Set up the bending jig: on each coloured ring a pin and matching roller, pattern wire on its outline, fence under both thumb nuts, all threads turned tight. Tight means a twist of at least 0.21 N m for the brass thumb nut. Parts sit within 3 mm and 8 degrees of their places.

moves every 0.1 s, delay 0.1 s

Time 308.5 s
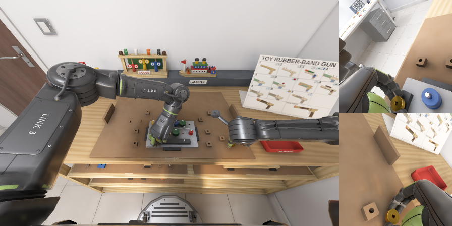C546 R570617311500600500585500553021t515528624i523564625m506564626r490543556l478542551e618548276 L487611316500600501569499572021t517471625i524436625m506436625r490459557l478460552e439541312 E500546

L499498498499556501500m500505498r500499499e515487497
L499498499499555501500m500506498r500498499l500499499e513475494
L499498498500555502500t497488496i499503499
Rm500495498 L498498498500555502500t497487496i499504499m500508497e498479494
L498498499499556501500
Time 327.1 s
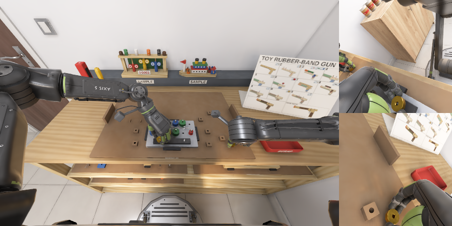C546 R570617312500600500585500553020t515529624i524564625m506564625r490543556l478542551e618548276 L487611316499600501419499558020t515471624i524436625m506436625r490460565l478461558e408535303 E500546

Rt501511497 L500498499500531500500t503472489i498515495m500513495r500500497l501499498
Rt501510498i499496499m500494498 L500498499500538500500r500500497l501500498
L500498499500539500500t502472489i498516495m500513495r500500497l500500498
Rt501509498m500495498 L499498499500539501500t502471488m500514494r500500497l500500498
Ri499497499 L499498499499536501500m500513494l500500498
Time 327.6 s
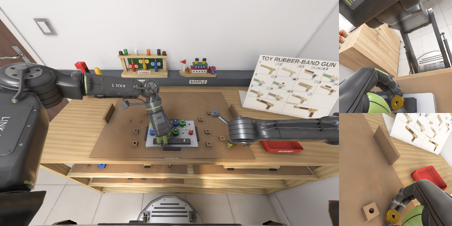C546 R570617312500600500585500553021t515529624i523564625m506564625r490543556l478542551e618548276 L487611316500600502461499592018t516470624i525437625m506436625r491460561l479460555e419539308 E500546

Rt501508497m500496498 L499498499499522501500t501473490i497515495m500512495r500499497l500499498
Rt500508498i500498499 L499498499500508500500t500475490i497514495l500499498
Rm500496499 Lt500476491m500511495
Rt500512497i500495499m500494498 Lt499478492i498513496m500510496r499499499l500499499
Rt501516495i499493498m500492497
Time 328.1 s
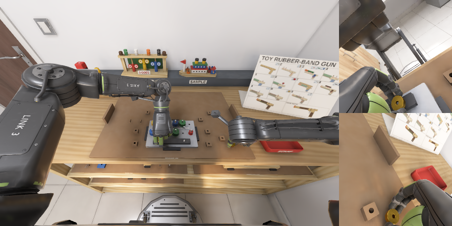C546 R570617311500600500585500553021t516529624i524565625m506565625r490543556l478542551e618548276 L487611316500600501495499600019t517470624i524436625m505436625r491459557l479459552e427541310 E500546

Lt499479492m501509496r499499499
Rt501514496 L499498499500512500500t499479493i498512496r500498499
L499498499500534500500t498480493e527497504
L499498499500549501500t499479493m500510496
L499498500500554501500t499478492
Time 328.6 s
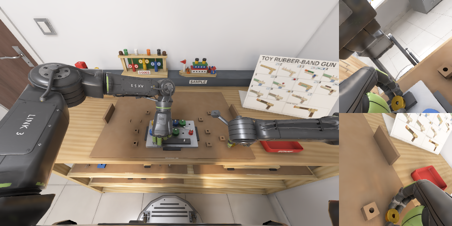C546 R570617312500600500585500553020t516530624i524564625m507565625r490543556l478542551e618548276 L488611316500600501518499598019t516470624i524436625m506436625r490457556l478458551e432540311 E500546

L498498500500541501500t498477492i498513495
L498498500500519501500i498514495m500510496
L498498501500505500500t496475491i498515495m500511496
Lt495474490m500511495
Li498516494
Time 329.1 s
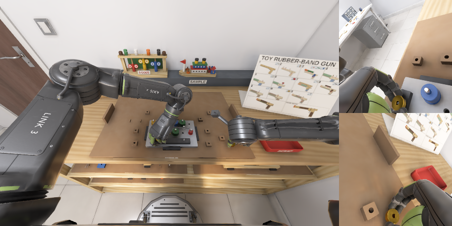C546 R570617312500600500585500553020t515529624i524564625m507565625r490543556l478542551e617548277 L487611316499600501570500572019t519470624i524436625m506437625r490457556l478458551e441539312 E500546

Rt501513497 L498498500500508500500t495475490
L497498501500521500500
Ri499494499 L498498501501523501500
Ri499495499m499493498 L498498500501512501500
Rt502512497 L499498499500503500500t495474490i498512496m500513495
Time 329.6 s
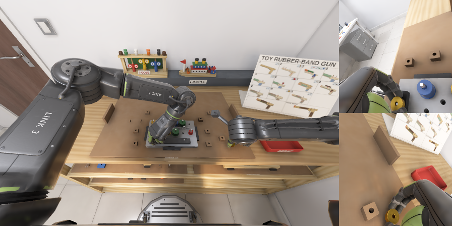C546 R570617312500600500585500553020t515529624i524564625m507564625r490543556l478542551e617548276 L487611316499600501584500554017t518470624i524438624m506436625r490457556l478458551e444538312 E500546

Rt502511497m500494498
Rt501510497i499496499 L500498498
Rt500509498m500495498 Lt494475490i498510496
Rt500508498i499497499 Lt493476491i498510497
L500498497
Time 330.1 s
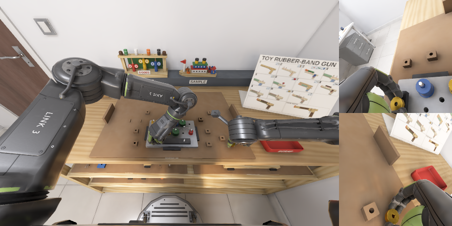C546 R570617312500600500585500553021t516529624i524564625m506564625r490543556l478542551e618548276 L487611316499600501585500552017t518470624i524439624m505435625r490457556l478458551e444538311 E500546

Rm500496499 Lt493477491m501512495
Rt500509497
Rt500510497i500496499m500495498 Lt492478492i499509497m500511495
Lt492479492
Rt500513496i499494498m500493497 Lt495485495i499506498m500508497
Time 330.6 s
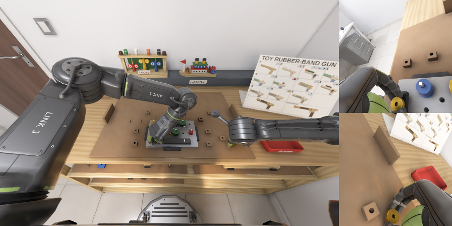C546 R570617311500600500585500553021t516529624i523565625m506564626r490543556l478542551e618548276 L487611316499600502585500552018t517470624i524439625m507435625r490457556l478458551e444538311 E500546

Rt500514496i499493498m500492497 L500498497500499499500t498495498i499502499m501503499
L500498497500497499500t500501500i499499500m501499500
Rt501515496 L500498498500496499500t500503500i500497500m500497500
L500499498500497500500t499504500i500495500m500495500
L500499498500503500500t498506500i500494500m500494500r500502504l500501501
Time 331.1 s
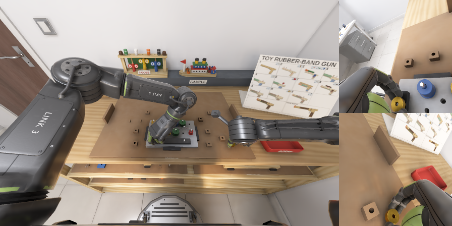C546 R570617311500600500585500553020t516529624i524564625m506564625r490543556l478542551e618548276 L487610316499600502583500555023t518472624i524436625m507433625r490457556l478458551e443538311 E500546

L500499499500508500500t498504500i500494500m500497500r500501504l501502505
L499499500500507500500t498502500i500497500r500502507l500501504
Rt501513496 Ll500501503
Lr500500503l500500502
Lr500500502
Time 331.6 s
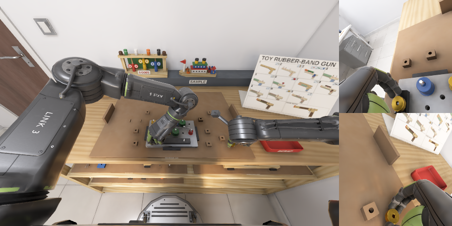C546 R570617312500600500585500553020t516529624i524564625m506564625r490543556l478542551e618548276 L487610316499600501587500549033t516477624i524430625m507429625r490459562l478460555e444538311 E500546

Lr500500502l500500502
hold
L498500499r500500502l500500502
L498500500
hold
hold
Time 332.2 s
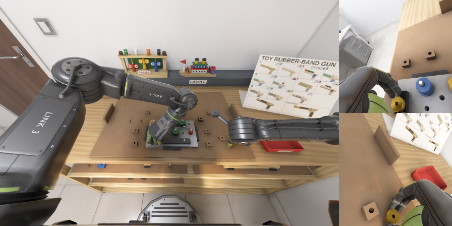C546 R570617312500600500585500553020t516529624i524564625m506564625r490543556l478542551e618548276 L487611316499600501587500549033t516477624i524430625m507429625r490459566l478460559e444538311 E500546

Ll501501501
hold
L499499499500498500500t499495500i500509500m500505500
L499500498500496500500
L499500498500496500500i500504500m500505500
L499500498t500496500i500501500m500505500
Lt500501500i500499500m500505500
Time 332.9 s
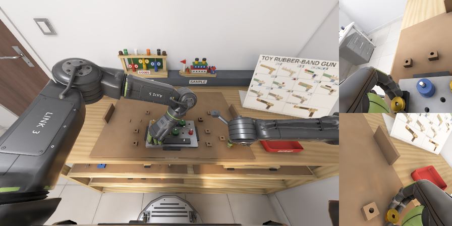C546 R570617312500600500585500553020t516529624i524564625m506564625r490543556l478542551e618548276 L487611316499600501585500553024t515474624i524436625m507434625r490459566l479461560e444538311 E500546

Lt501494498i499504499m499502499
Lt502481494i498510497m499507496r500500497l500500498
Lt503469488i498515495m499512494
L499499499500510500500t504467487i498516494m499514493l501500497e504495499
L499498499500527500500r500500497l501499497
L499498499500529500500i497516494m500514494
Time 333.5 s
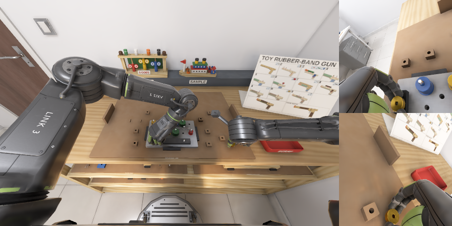C546 R570617312500600500585500553020t516529624i524564625m506564625r490543556l478542551e618548276 L487611316499600501591500542018t516471624i525438625m505437624r490459563l479461557e444538311 E500546

L499498499500515500500t501470487m501513495r500500497l500500498
Lt498471488m501511495r500500497l500500498
Lt496472489m500510496l500500498
Lt495473490i497516495r500499497l500499498
L499499500500508500500t494475490i497515495m500509496l500499498
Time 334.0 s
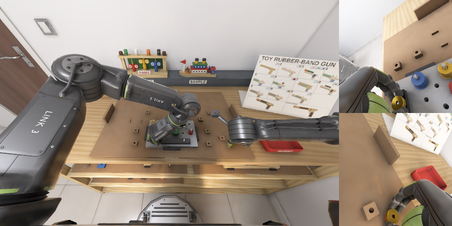C546 R570617312500600500585500553020t516529624i524564625m506564625r490543556l478542551e617548277 L487611316500600501597500523018t520470624i524437625m505438624r490459559l479460553e446536311 E500546

L499499500500522500500t494476491i497514495r499499498
L499498500500524500500t493477492i498514495m501508497r499499498l500499499
L499499499500513500500t492478492l500499499
Lt492478492i499512496m501510496r500499499
hold
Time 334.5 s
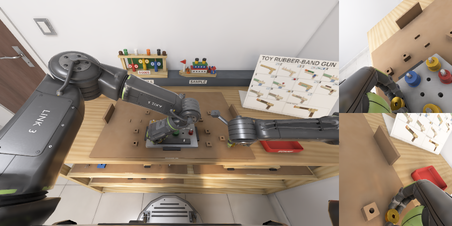C546 R570617312500600500585500553020t516529624i524564625m506564625r490543556l478542551e618548276 L487611316500600501600500497017t520470624i524439625m506436625r490458556l478459551e446535310 E500546

Lt491478492i498510497r500499499
L499499498500499500500t495489497i499505499m500505498
L499499498500497500500t500499500i499500500m499500500r500501500
L499499497500496500500t500502500i500498500m500498500r500501500
L499499498500496500500t500504500i500496500m500496500
L499499498500498500500t497505500i500493500m500494500r500501502l500501501
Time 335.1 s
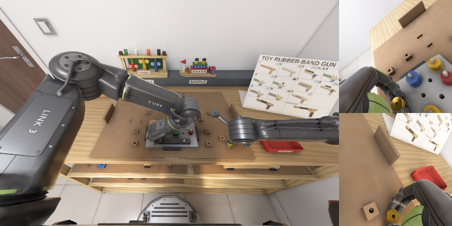C546 R570617312500600500585500553020t516529624i524564625m506564625r490543556l478542551e618548276 L487611316499600501600501501021t521472624i524437625m506435625r490458556l478458551e446535311 E500546

L499499499500502500500t495505500i500492500m500495500r500501504l501503503
L500499499500504500500t496503500i500495500l501502505
Lt497501500r500501506l500501503
Ll500500502
Lr500500504l500500502
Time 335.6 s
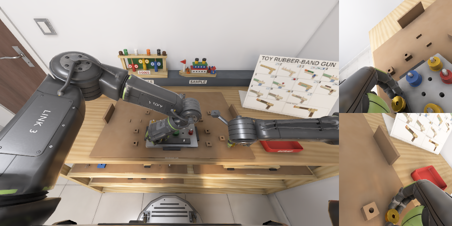C546 R570617312500600500585500553020t516529624i524564625m506564625r490543556l478542551e618548276 L487611316499600501600501499033t516477624i524430625m506429625r490460562l478461555e446535311 E500546

Lr500500502
L498499499500499500500t500489500i500511500m501511500r500500502l501500504
L498499500500497500500t500492499i499503500m500503500l501500502
L499499500500496500500t500497500i499503500m500503500l500500502
Lt500496499i499502499m500502499
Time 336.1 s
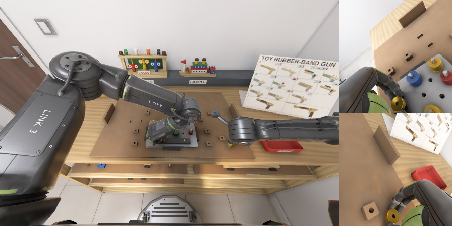C546 R570617312500600500585500553020t516529624i524564625m506564625r490543556l478542551e617548276 L487611316499600501600501501023t515473625i524435625m506434625r490460566l479461559e446535311 E500546

Lt502483495i499509498m500509497r500499498l500500499
Lt503471490i498515496m499514495r500500497l501500497
Lt504466486i498516494m499516493
Lr500500497l501499497
Lt504474490i498511496m500511495r500500497
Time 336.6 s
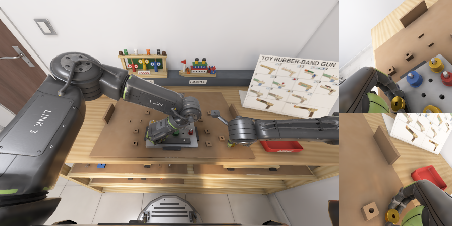C546 R570617312500600500585500553020t516529624i524564625m506564625r490543556l478542551e617548276 L487611316499600501600501503019t514471624i524438625m506436625r490460563l479461557e446535311 E500546

Lt504477492i498510497m500510496l500500498
L498499499500510500500t504475491m500511496r500500497l500500498
L498499499500527500500t504476492l500500498
L499499499500529500500t503473490i498512496m500512495r500499497l500499498
L499499500500516500500t501470488i498514495m500512495l500499498
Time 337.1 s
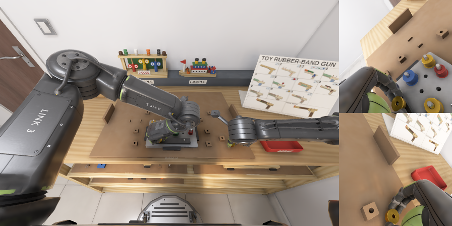C546 R570617312500600500585500553020t516529624i524564625m506564625r490543556l478542551e617548277 L487611316499600501598501478019t518471624i523437625m506438625r490460559l479460553e445534311 E500546

Lt499467486i498516494m500513494
Lt497467486r499499499l500499499
Ll500499499
L499499501500508500500t496468486
L499499501500522500500r500499499
L499499501500524500500e495490497
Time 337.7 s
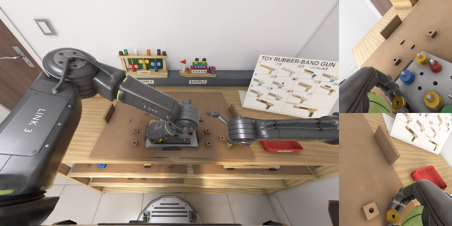C546 R570617312500600500585500553020t516529624i524564625m506564625r490543556l478542551e617548277 L487611316499600501594501466018t520471624i523437625m506438624r490458557l478458551e444533310 E500546

L499499500500513500500t493468486r500499499
L499499498500504500500
hold
Lt492469487i498513495r500499500
L498499498500498500500t496484495i499507498m500507497
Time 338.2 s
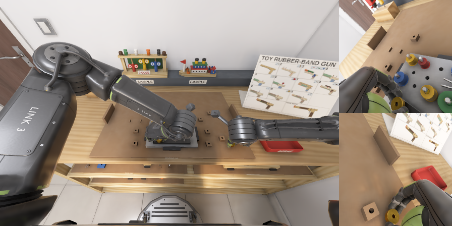C546 R570617312500600500585500553020t516529624i524564625m506564625r490543556l478542551e617548276 L487611316499600501584501446017t521470624i523439625m506437625r490457556l478458551e443530309 E500546

L498498498500495500500t501500500i500501500m500501500r500501500
L499498498500494500500t500502500i500498500m500498500r500501500
Lt500503500i500496500m500496500
L499494499t497506500i500492500m500493500r500501502l500501501
L499487499t495506500i500491500m500493500r500503503l501503503
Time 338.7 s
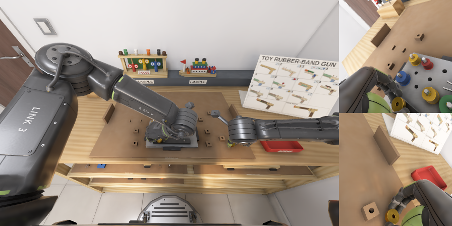C546 R570617312500600500585500553020t516529624i524564625m506564625r490543556l478542551e618548276 L487611316499600501588501452022t522473624i524436625m506435625r490458556l478458551e444530309 E500546

R499496499 L499480499t495504500i500494500m500496500r500501506l501502505
R499491499 L499475499t496501500i500498500
R497483500500496500500 L498473500500504500500r500500503l500500502
R494474501500488500500 L495473501500511500500r500500502l500500502
R485472503500482499500 L490475503500517500500r500500502
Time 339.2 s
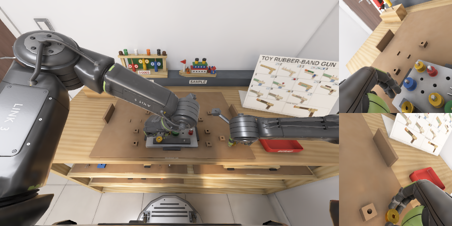C546 R570613312500600500584500555020t516529624i524564625m506564625r490543556l478542551e618547275 L487600316499600501587501450034t516478624i524428625m506429625r490460562l479461556e440524307 E500546

R474476505500478499500e494485506 L484479505500519500500r500500502e470484489
R465485508500476500500e489487513 L478485508500520500500r500500502l500500502e467480484
R462493509500476500500e486492517 L474491509500520500500r500500502e462485483
R461497507500476500500e484495518 L473495509499520500500e457496485
R460499505500476500500e484496518 L473498510499521500500l501500501e455504484
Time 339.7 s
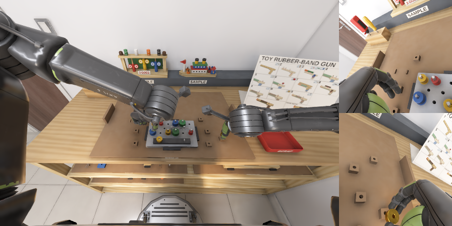C546 R556604316501600499554500584020t516529624i524564625m506564625r490543556l478542551e614540279 L478590320500600501563501423034t516478624i524429625m506429625r490460565l478461558e424515300 E500546

R461499503500477500500e483497517 L474499510500521500500e452513484
R460499500500476500500e483497517 L473500509500521500500e451518481
R460498497501476500500e482498516 L473500509500520500500
R460498494501476500500e483497515 L473499510500520500500
R462499492500477500500e483498514 L473499510500520500500
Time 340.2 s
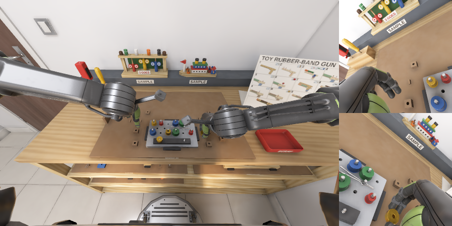C546 R534603318502600500511500599020t516529624i524564625m506564625r490543556l478542551e605538289 L464590326500600501528501404034t516478624i524429625m506429625r490460566l479461559e398521290 E500546

R462500491500477500500e483498514 L473500510499521500500
R468502492500481501500 L478502508500518500500
R481505495500488501500 L485504505500512500500
R492505497500494501500 L493504502500506501500
hold
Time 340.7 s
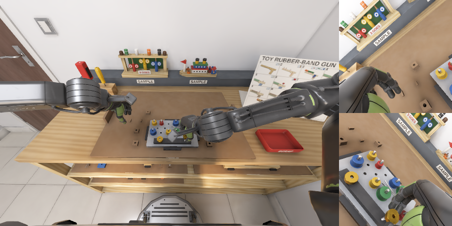C546 R517605315503600501474500597020t516529624i524564625m506564625r490543556l478542551e597538296 L451591331501600500495500400034t516478624i524429625m506429625r490460566l479461559e380530276 E500546

L501499499
L500498499500500500500
hold
hold
L501499499
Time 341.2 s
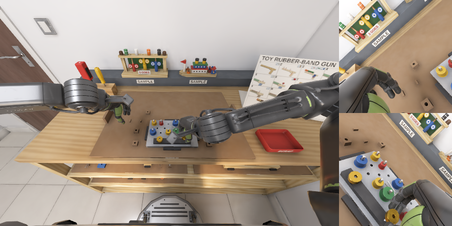C546 R516605314502600501473500596020t516529624i524564625m506564625r490543556l478542551e596539297 L450592332500600500493500400034t516478624i524429625m506429625r490460566l479461559e379531275 E500546

hold
R502500499 L503499499
L503499499
R502499499
hold
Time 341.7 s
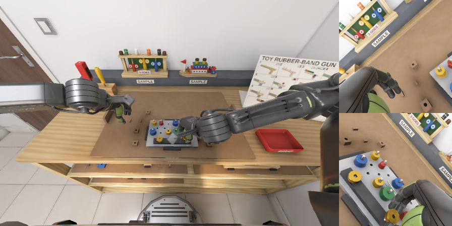C546 R517606314502600501473500596020t516529624i524564625m506564625r490543556l478542551e597539296 L451592332500600500493500400034t516478624i524429625m506429625r490460566l479461559e380531276 E500546

hold
R500502499
R499504499
R500504499
R501502500
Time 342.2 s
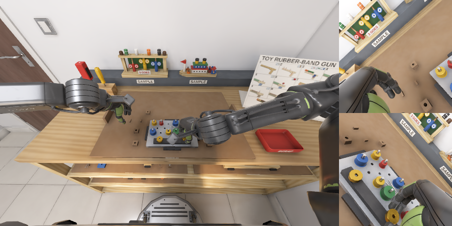C546 R516607314502600500473500596020t516529624i524564625m506564625r490543556l478542551e597540297 L451592332500600500493500400034t516478624i524429625m506429625r490460566l479461559e380531276 E500546

hold
R501500500
hold
R500501499
hold
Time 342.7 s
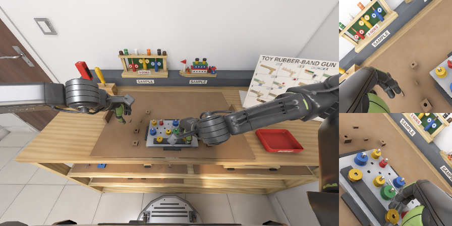C546 R517608315502600501473500596020t516529624i524564625m506564625r490543556l478542551e597541297 L451592332500600500493500400034t516478624i524429625m506429625r490460566l479461559e380531276 E500546

hold
R501499499t500513497
hold
hold
R500500499
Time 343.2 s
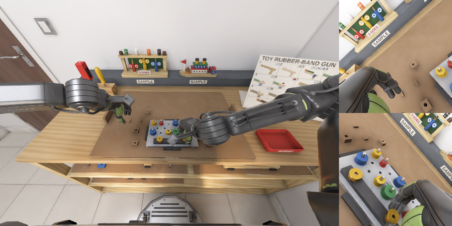C546 R517608315502600501473500596020t515529624i524564625m506564625r490543556l478542551e597541297 L451592332500600500493500400034t516478624i524429625m506429625r490460566l479461559e380531276 E500546

R500502499t500512497i499495499
R501503499m500493497
R501502499t500511497
Rt500510498i499496499m500494498
R500500499501503500500 L501499499
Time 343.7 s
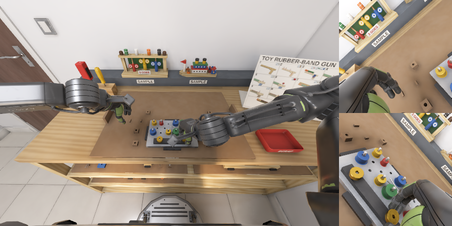C546 R517609315502600501473500596020t515528624i524564625m506564625r490543556l478542551e597542297 L451592332500600500493500400034t516478624i524429625m506429625r490460566l479461559e380531276 E500546

R500500499500517500500t500509498m500495498e481499511
R500500499500533500500t501509498i499497499
R500501499500540500500t501508498
R500501499500541500500e458503518
R500501498500541500500t502508498e454487513
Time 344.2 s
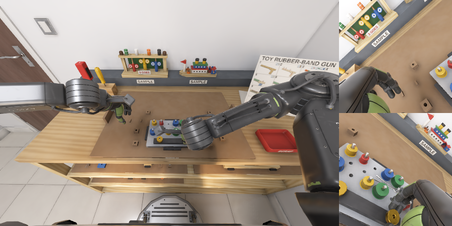C546 R517610315502600500521499598021t514528624i523564625m507564625r490543556l478542551e585543304 L451592332500600500493500400034t516478624i524429625m506429625r490460566l479461559e380531276 E500546

R500501498501541500500t503510497e454473508
R500501498501542500500t503511497i499496499m500493498e460479505
R500501498500539500500t503513497i499494499m499492498
R500501498500524500500t502514496i499493498m499491497
Rt502514496i499492498m499490496
